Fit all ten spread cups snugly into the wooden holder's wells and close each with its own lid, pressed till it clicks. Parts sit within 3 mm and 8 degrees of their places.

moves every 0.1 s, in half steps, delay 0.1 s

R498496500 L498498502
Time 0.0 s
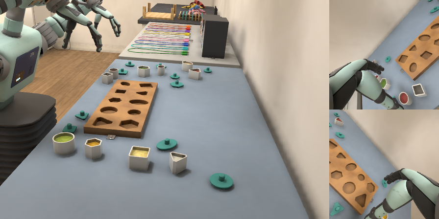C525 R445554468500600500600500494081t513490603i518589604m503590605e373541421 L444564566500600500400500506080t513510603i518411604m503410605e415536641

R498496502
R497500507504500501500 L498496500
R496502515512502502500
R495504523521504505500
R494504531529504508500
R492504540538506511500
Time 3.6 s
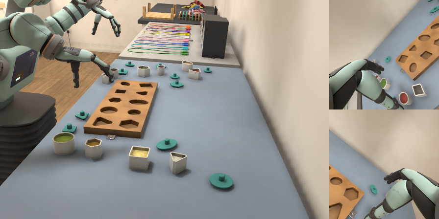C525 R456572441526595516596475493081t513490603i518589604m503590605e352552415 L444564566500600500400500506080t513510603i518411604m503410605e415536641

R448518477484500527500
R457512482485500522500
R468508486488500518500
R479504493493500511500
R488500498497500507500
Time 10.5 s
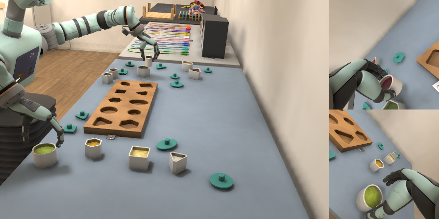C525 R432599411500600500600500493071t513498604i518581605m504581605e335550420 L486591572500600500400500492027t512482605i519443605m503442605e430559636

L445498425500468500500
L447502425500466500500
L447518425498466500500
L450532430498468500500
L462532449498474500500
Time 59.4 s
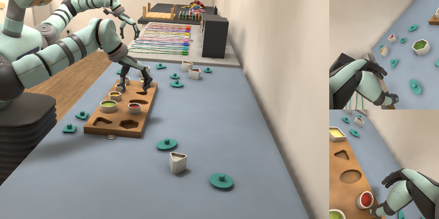C525 R482588479500600499596500528056t512505604i518573605m504573605e406568427 L460580632500600500400500506049t513491604i518430605m504430605e376554672

B512476498
B517464498
B521455498
B525449497
B526446496
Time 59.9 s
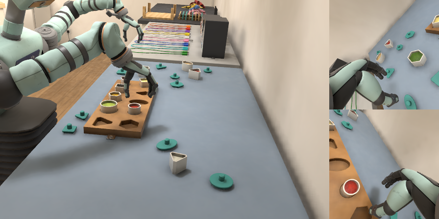C525 R487588463500600499596501527056t512505604i518573605m504573605e411569411 L467580616500600500400500507049t513491604i518430605m504430605e383554657

B525447496
B523451497
B520458497
R497494505 B516467498
B510479499
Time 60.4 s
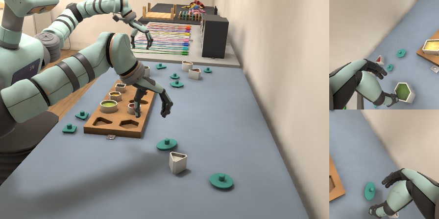C525 R498588432500600500597500526056t512505604i518573605m504573605e420568382 L479580585500600500400500508049t513491604i518430605m504430605e395554628

B504491499
hold
hold
hold
hold
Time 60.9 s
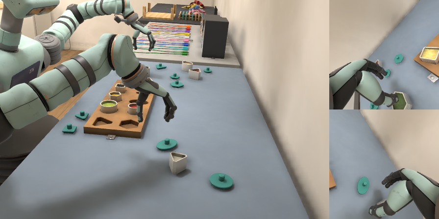C525 R499587427500600499597500526056t512505604i518573605m504573605e422568376 L481580580500600500400500508049t513491604i518430605m504430605e397554622

hold
hold
hold
hold
hold
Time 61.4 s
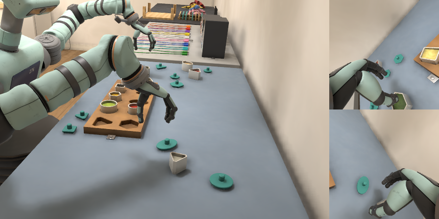C525 R499588426500600500597500526056t512505604i518573605m504573605e422568376 L481580579500600500400500508049t513491604i518430605m504430605e398554622

E502500
E519500
E548500
E577500
E592500
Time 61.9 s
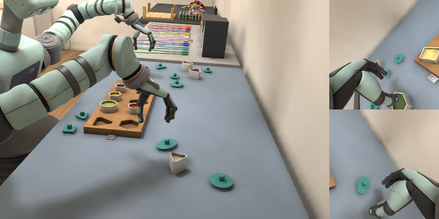C525 R499588426500600500597500526056t512505604i518573605m504573605e422568376 L481580580500600500400500508049t513491604i518430605m504430605e398554622

E584500
E557500
hold
hold
hold
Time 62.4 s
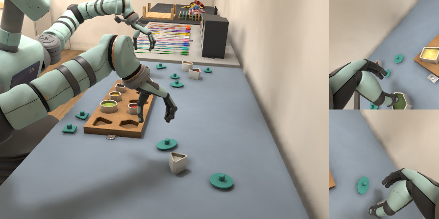C525 R499588426500600500597500526056t512505604i518573605m504573605e422568376 L481580580500600500400500508049t513491604i518430605m504430605e398554622

hold
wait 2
R501492496500508500500t501501500 L498508506500492500500t500502500i499498500m500498500
R504488493500518500500 L498520514500484500500t500508500i499492500m500492500
R510488488500528500500 L499536525500474500500t500510500i500491500m500490500
R514490481501534498500t500501500 L501550534500468500500i500493500
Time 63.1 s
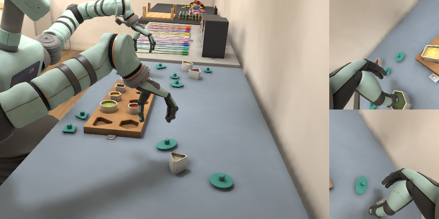C525 R500587425499600500599501516055t513505604i518573605m504573605e423567377 L482584582500600500400500500057t513496604i517425606m504425605e396554622

R516494480501538498500 L501558534501466498500
R516496480500538500500 L500554529501470498500
R516496480498538499500 L499542518502480501500
R517496478498538499500 L498526508502490501500
R516498480501538498500 L498512501
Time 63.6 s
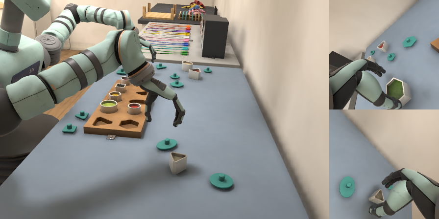C525 R505586420500600500599500484055t513506604i518573605m504573605e425564380 L482597589500600500403500475069t513502604i518420606m504420605e395554622

R516498480501538498500
R516496480498538499500
R516500480498538499500
R516510480500538500500
R516524480500538500500
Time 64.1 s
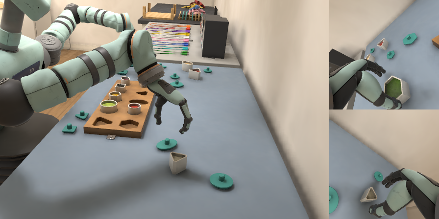C525 R510586415500600500586500450055t513506604i518573605m504573605e430562385 L482599589500600500403500474069t513502604i518420606m504420605e395554622

R516540482501536498500
R513550485501532498500
R505542489498520499500
R500528494498508499500
R498512499500502500500
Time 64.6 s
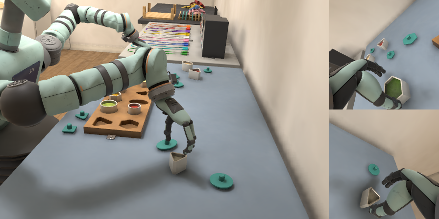C525 R515598410500600500567500426055t513506604i518573605m504573605e434565389 L482599589500600500403500474069t513502604i518420606m504420605e395554622

R498502499
hold
hold
L499514502500502500500
L501532504500506500500t500496501i500502500m500503501
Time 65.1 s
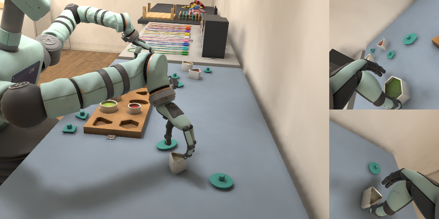C525 R515599410500600500567500425055t513506604i518573605m504573605e435565389 L482600589500600500403500474069t513502604i518420606m504420605e395554622

L499534504t500493500i500504499m500506500
L498526501t500494500i500504500
L498514499i500505500m500505500
Lt500495500i500506500m500505500
Lt500495500m500505500
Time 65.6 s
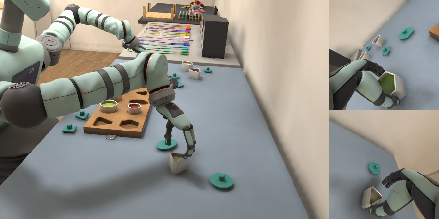C525 R515599410500600500567500426055t513506604i518573605m504573605e435565389 L483607590500600500403500476057t513495604i518426605m504426605e395554622

Lt500495500i500505500m500505500
Lt500501500i500501500m500502500
Lt500486499i500509500m500504500
Lt501471495i500518498m500508499
L496496499t503460489i500525495m500512497
Lt503462489m500513497
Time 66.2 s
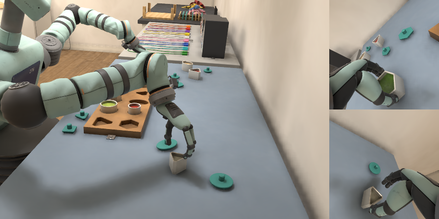C525 R515599410500600500567500426055t513506604i518573605m504573605e435565389 L483607590500600500403500476048t513491604i518431605m504430605e395554622

Lt504461488i499527493m500515496
hold
Li499527494
L498494499
L498480499
L499462498
L497444495
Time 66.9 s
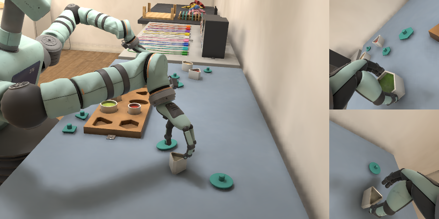C525 R515599410500600500567500426055t513506604i518573605m504573605e435565389 L483605590500600500403500476047t513490605i519431605m504430605e395554622

L498430487
R496498499 L498428458500504500500
L498436429500506500500
L497458408500506500500
L497480395500508500500
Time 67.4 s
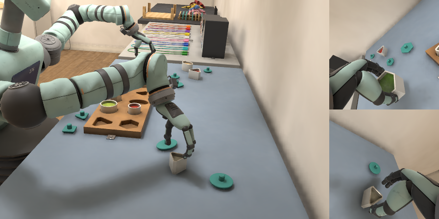C525 R515599410500600500567500426055t513506604i518573605m504573605e434565389 L482590581500600500402500479047t513490605i519431605m504430605e400555622

L496492391500508500500e591514474
L496494393498508499500
L496494391498508499500
L496496391500508500500
L496498393500508500500
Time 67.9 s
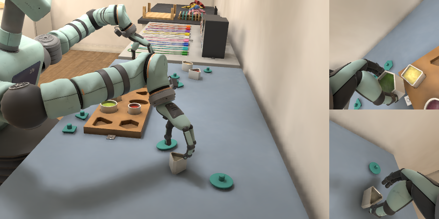C525 R515599410500600500567500426055t513506604i518573605m504573605e434565389 L482587552500600500401500486047t513490605i519431605m504430605e423558614

L496498393498508499500
L496496393498508499500
L496496393500508500500
L494496392500508500500
L496496393498508499500t505461488i498526494m500515497
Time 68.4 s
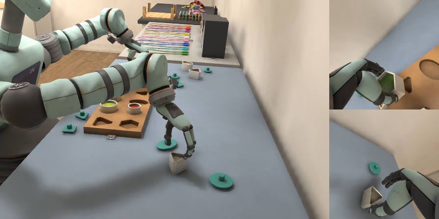C525 R515599410500600500567500426055t513506604i518573605m504573605e434565389 L482587522500600501400500493047t513490605i519431605m504430605e445555594

L496496393498508499500
L495496394498508499500
L497496395498508499500e531506405
L497496395498508499500e526512401
L497496395498508499500e518512401
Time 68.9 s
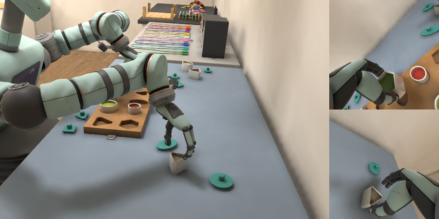C525 R515599410500600500567500426055t513506604i518573605m504573605e434565389 L481587489499600501400499501047t515491605i517431605m504431605e457552561

L497498395498508499500
L496506397498508499500
L497516403496508499500
L498532427t501461488m500513497
L499546454498504499500
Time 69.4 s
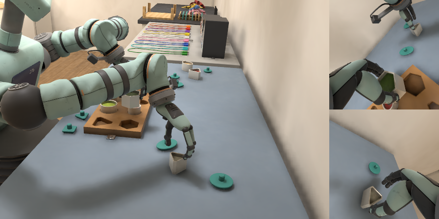C525 R515599410500600500567500426055t513506604i518573605m504573605e434565389 L480590463499600501400499507047t515491605i517431605m504431605e457554540

L500542479
L501528498
L499512504e506524502
hold
hold
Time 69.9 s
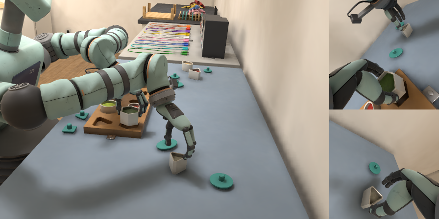C525 R515599410500600500567500426055t513506604i518573605m504573605e434565389 L481599457500600500400500509047t514491605i517431605m503431605e458561534

hold
Lt501461488m501514497
hold
L498494506
L498494506
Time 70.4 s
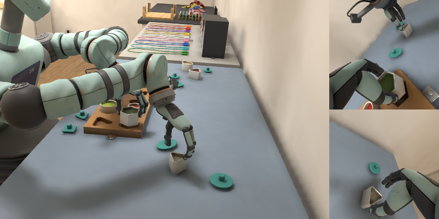C525 R515599410500600500567500426055t513506604i518573605m504573605e434565389 L481599457500600500400500509047t513491605i517431605m504431605e458561534

hold
L499496504
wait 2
L495498503501502498500
L493500504501504498500
L490502505501504498500
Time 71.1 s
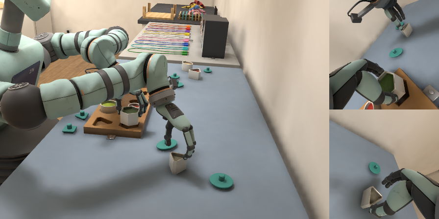C525 R515599410500600500567500426055t513506604i518573605m504573605e434565389 L480600457500600501401500511047t513491605i517431605m504431605e458561535

L493504504
L497506503500502500500
L498508501
L498506501
L498506501
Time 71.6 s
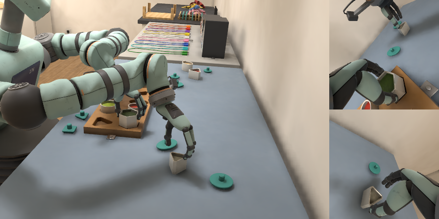C525 R515599410500600500567500426055t513506604i518573605m504573605e434565389 L480602457501600501401501512047t513491605i517431605m504431605e459563535

L497506503
L497510503
L498512501
L497514503
L497514503
